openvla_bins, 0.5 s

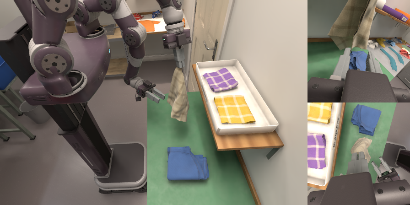R 107 -153 678, 22 87 44, -91 34 -22, 2. L 33 -22 875, 74 52 -42, -65 41 -64, 36. Base. Camera 1653, -7 -68 -73

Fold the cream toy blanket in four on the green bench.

128 128 128 128 128 128 1 129 128 129 128 128 128 97 128 128 128
